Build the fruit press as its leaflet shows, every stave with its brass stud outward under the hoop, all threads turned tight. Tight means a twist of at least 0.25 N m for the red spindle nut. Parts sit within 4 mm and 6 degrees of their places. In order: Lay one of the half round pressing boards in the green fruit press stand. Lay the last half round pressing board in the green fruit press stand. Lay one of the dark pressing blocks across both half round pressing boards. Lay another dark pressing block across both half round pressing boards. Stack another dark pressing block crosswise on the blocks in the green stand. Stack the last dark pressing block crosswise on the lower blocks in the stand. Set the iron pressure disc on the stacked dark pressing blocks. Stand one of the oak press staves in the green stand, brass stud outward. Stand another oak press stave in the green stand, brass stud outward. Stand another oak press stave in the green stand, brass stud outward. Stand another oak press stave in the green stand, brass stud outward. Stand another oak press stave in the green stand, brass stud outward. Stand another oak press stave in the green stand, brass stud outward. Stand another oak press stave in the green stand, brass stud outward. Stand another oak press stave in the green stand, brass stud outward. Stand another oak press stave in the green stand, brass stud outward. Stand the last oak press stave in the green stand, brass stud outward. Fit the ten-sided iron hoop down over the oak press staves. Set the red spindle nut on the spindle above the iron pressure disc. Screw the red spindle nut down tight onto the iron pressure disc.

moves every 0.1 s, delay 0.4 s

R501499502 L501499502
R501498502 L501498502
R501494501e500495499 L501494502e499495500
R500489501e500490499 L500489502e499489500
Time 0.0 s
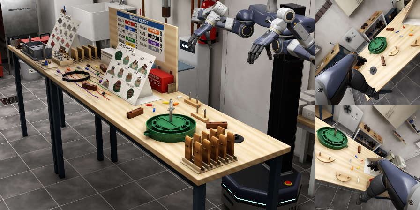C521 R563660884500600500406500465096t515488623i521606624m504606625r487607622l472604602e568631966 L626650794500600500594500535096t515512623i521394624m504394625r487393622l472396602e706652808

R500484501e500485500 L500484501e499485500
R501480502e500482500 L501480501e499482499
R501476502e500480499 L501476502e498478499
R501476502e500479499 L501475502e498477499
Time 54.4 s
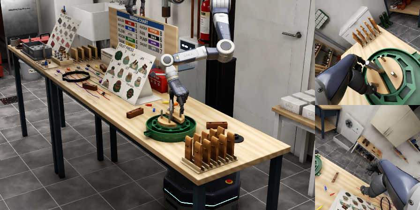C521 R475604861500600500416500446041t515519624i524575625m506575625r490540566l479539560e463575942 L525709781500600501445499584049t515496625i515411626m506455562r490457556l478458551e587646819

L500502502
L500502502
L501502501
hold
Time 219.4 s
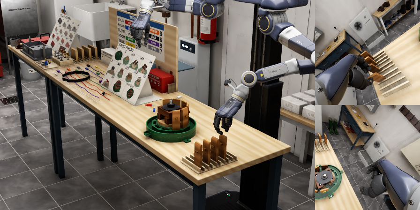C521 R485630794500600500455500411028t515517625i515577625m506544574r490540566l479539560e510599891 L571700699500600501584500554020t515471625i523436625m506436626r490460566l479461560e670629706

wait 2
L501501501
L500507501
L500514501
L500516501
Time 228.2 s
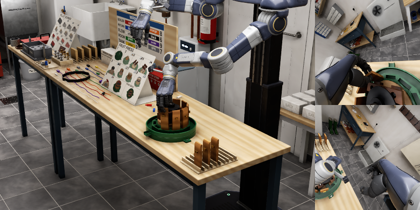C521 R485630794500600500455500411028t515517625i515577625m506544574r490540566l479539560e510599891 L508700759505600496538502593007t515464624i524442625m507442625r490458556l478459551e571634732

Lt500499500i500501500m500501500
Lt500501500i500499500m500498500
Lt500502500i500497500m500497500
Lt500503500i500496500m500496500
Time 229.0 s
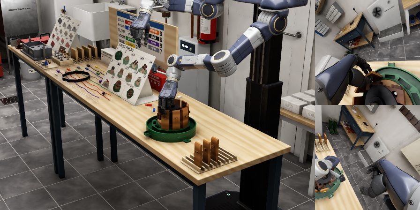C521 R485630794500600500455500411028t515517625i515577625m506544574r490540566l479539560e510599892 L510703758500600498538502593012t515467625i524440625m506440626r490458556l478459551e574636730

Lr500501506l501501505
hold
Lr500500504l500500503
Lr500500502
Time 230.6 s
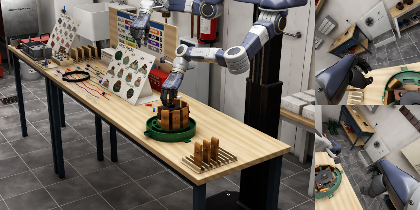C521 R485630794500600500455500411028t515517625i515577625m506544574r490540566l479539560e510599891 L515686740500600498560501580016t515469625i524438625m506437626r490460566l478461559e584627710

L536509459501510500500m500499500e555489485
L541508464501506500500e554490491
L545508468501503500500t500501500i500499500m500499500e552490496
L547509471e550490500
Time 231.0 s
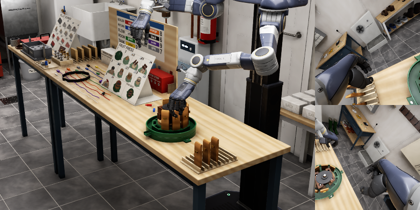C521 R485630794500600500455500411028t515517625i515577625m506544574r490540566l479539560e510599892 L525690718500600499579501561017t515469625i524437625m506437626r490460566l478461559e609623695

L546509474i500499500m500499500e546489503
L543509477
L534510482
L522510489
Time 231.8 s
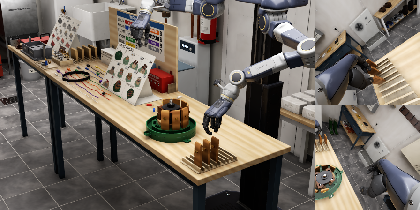C521 R485629794500600500455500411028t515517625i515577625m506544574r490540566l479539560e510599892 L560699693500600500584500554020t515470625i524436625m506435626r490460566l478461559e652615693

hold
hold
hold
hold
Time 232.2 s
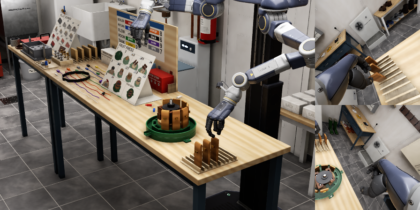C521 R485630794500600500455500411028t515517625i515577625m506544574r490540566l479539560e510599891 L561700692500600500584500554020t515470625i524436625m506435626r490460566l478461559e655615693

hold
L500507501500501500500
L500514501
L500516501500501500500t500501500
L501514501
L501508501
hold
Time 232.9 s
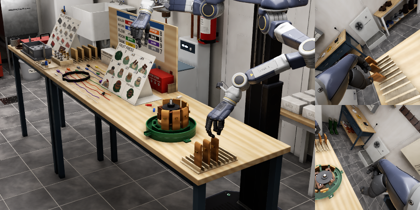C521 R485630794500600500455500411028t515517625i515577625m506544574r490540566l479539560e510599891 L561701692500600500584500554020t515470625i524436625m506435626r490460566l478461559e654616693

hold
Lt500494500i500504500m500505500
Li500505500m500506500
Lt500493500i500505500m500506500
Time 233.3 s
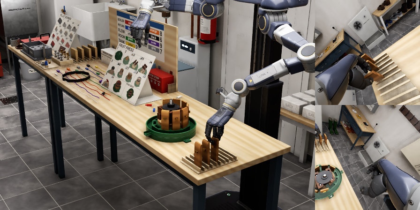C521 R485630794500600500455500411028t515517625i515577625m506544574r490540566l479539560e510599891 L561707692500600500585500553021t515471625i524436625m506435626r490460566l478461559e654621695

Lt500494500i500506500m500506500
Lt500499500i500506500m500501500
Lt500494498i499502499m500503498
Lt501485495i498504498m499506497r500500498l501500498
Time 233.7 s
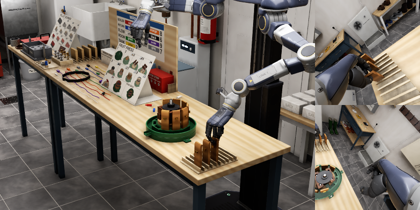C521 R485630794500600500455500411028t515517625i515577625m506544574r490540566l479539560e510599891 L561707692500600500585500553012t515466625i524440626m506440626r490460566l478461559e654621695

Lt502478491i498507496m499509495r500500497
L501500501t503478491i498510496m499510495r500500497l501500497
Lm499511495r500500497
Lt502480492r500500497l501500498
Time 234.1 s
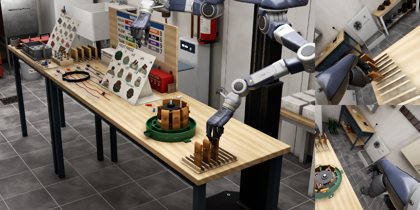C521 R485630794500600500455500411028t515517625i515577625m506544574r490540566l479539560e510599891 L561707692500600500585500553009t515466625i524442626m507442626r490460566l478461559e654621695

Lr500500497l500500498
hold
Lr500500497l500500498
hold
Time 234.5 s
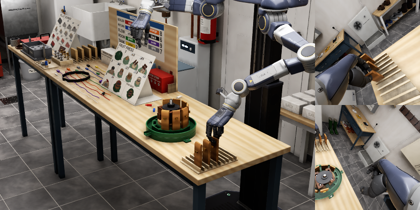C521 R485630794500600500455500411028t515517625i515577625m506544574r490540566l479539560e510599891 L561707692500600500585500553007t515463624i523442625m506442625r490460562l479461556e654621695

L501498501r500499498l500499498
L501491501
L500482502e498483494
L495472508r499499499l500499499
L487466516
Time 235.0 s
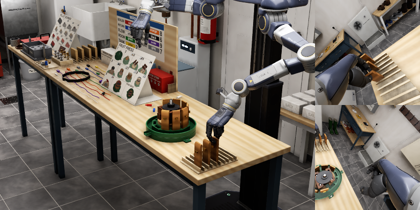C521 R485630794500600500455500411028t515517625i515577625m506544574r490540566l479539560e510599891 L561707692500600500585500553007t515464624i523442625m505442625r490460558l479461553e654621695

L479467526499500499500
L475470532i499511496r500499499l500499499e469495491
L472472535499501499500e462498492
L472473535498501499500e459498493
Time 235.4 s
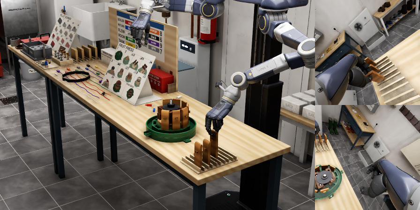C521 R485630794500600500455500411028t515517625i515577625m506544574r490540566l479539560e510599891 L559698695500600500585500553007t515464624i523442625m505442625r490459557l478459552e653616693

L472473536e454498496
L472472536499500500500e451495499
L472472535499501499500e450494502
L472472535498501499500e448493506
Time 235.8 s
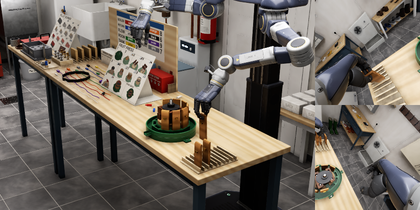C521 R485630794500600500455500411028t515517625i515577625m506544574r490540566l479539560e510599891 L548685708501600498585500553007t515464624i524442625m505442625r490458556l478458551e641613689

L472473536e448491510
L472473536499500500500e450491514
L472474535499501500500e452491518
L472475536498501500500e453489521
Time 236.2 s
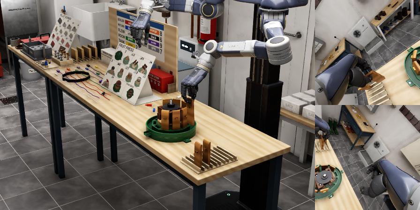C521 R485630794500600500455500411028t515517625i515577625m506544574r490540566l479539560e510599892 L535673724503600496585500552007t515464624i524442625m505442625r490458556l478458551e620611689

L472477537t501480492m500510495r500499500e453488527
L471478537499500499500e456489530
L470483538499501499500e459491533
L470489538498501500500e462493536
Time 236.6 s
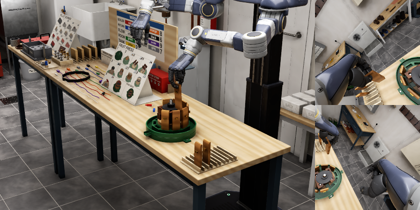C521 R485630794500600500455500411028t515517625i515577625m506544574r490540566l479539560e510599892 L522661740503600494586500552007t515464624i524442625m505442625r490458556l478458551e598607695

L472502536e467501537
L475517532499500500500e474507534
L486535519e485515523
L496547507
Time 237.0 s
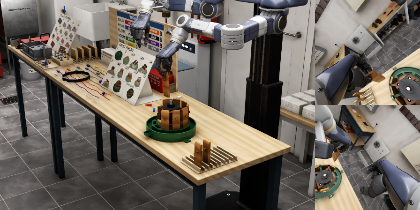C521 R485630794500600500455500411028t515517625i515577625m506544574r490540566l479539560e510599892 L509653757505600492586500551007t515464624i524442625m506442625r490457556l478458551e578602708

L501552500
L502551498e502526505
L502547499e502522506
L502541500e502519506
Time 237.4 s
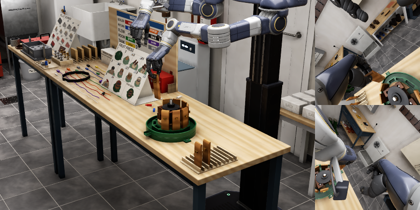C521 R484630794500600500455500411028t515517625i515577625m506544574r490540566l479539560e510599892 L499664768506599490586500551007t514464624i524442625m506442625r490457556l478458551e567605722

L502531500
L501519500
L502508500
hold
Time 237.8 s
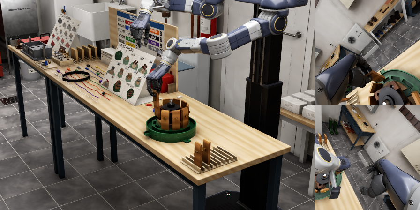C521 R485630794500600500455500411028t515517625i515577625m506544574r490540566l479539560e510599891 L499686768505599491586500551007t514464624i524442625m506442625r490457556l478458551e567616725

L502499499
hold
hold
hold
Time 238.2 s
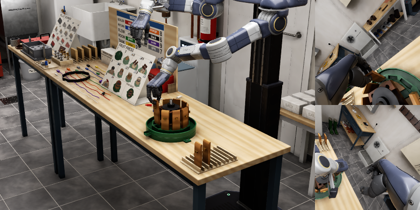C521 R484630794500600500455500411028t515517625i515577625m506544574r490540566l479539560e510599892 L499693768505599491586500551007t514464624i524442625m506442625r490457556l478458551e568621727

hold
L502499499
hold
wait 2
L501500500499499501500
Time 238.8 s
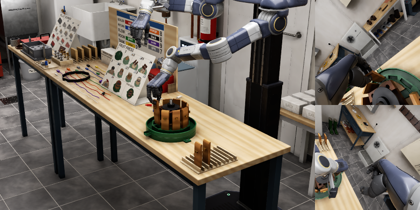C521 R484630794500600500455500411028t515517625i515577625m506544574r490540566l479539560e510599892 L499693768505599491586500551007t514464624i524442625m506442625r490457556l478458551e568621727

L502500500498497502500
L502502500499497502500
L502503500499498501500
L502504499
L502504499
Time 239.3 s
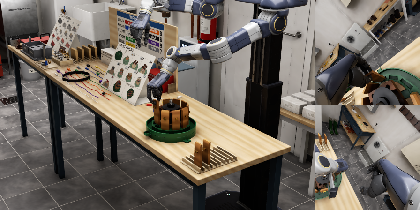C521 R485630794500600500455500411028t515517625i515577625m506544574r490540566l479539560e510599892 L499693768505599490586501551007t514464624i524442625m506442625r490457556l478458551e568621727

L502504500
L503503501t502480493i497511496
L504501502
L503501501
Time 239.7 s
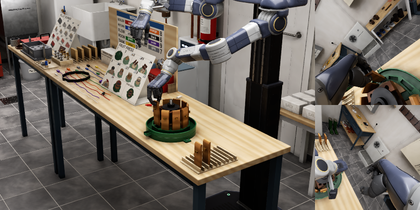C521 R485630794500600500455500411028t515517625i515577625m506544574r490540566l479539560e510599892 L499695768503599489584503554007t514464624i524442625m506442625r490457556l478458551e567622728

L501501501
L500501502
L500500502
L500500501
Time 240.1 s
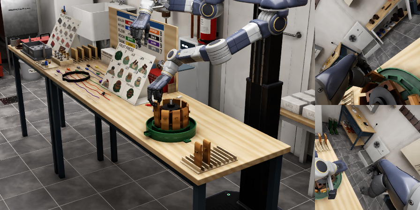C521 R485630794500600500455500411028t515517625i515577625m506544574r490540566l479539560e510599892 L500697768503599489584503554007t514464624i523442625m506442625r490457556l478458551e567623729

L501501499501500500500
L502502497502500501500
L503503496
L504504496502500501500
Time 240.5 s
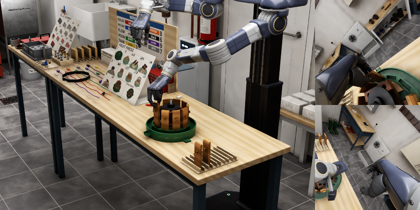C521 R485630794500600500455500411028t515517625i515577625m506544574r490540566l479539560e510599892 L500697769503599489584503554007t514464624i523442625m506442625r490457556l478458551e567624730

L504503497503500502500
L504503496503500502500e504500493
L504504496503500502500
L503504496502500502500
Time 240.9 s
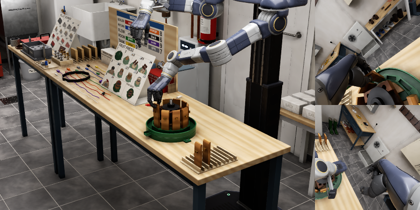C521 R485630794500600500455500411028t515517625i515577625m506544574r490540566l479539560e510599892 L500699768503599490584503554007t514464624i523442625m506443625r490457556l478458551e568625729

L503504497502500502500
L503504497502500501500
L503503498502500501500t501489497i499506498m500505498
Lt500499500i500501500m500501500
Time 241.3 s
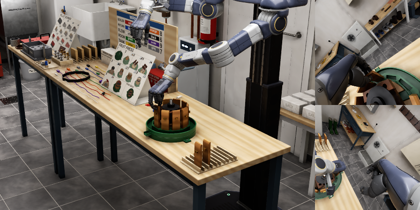C521 R485630794500600500455500411028t515517625i515577625m506544574r490540566l479539560e510599892 L500700767500600495584503554007t514464624i523442625m506443625r490457556l478458551e570625725

Lt500501500i500498500m500498500
Lt500502500i500497500m500497500
Lt500503500i500496500m500496500
Lm500497500
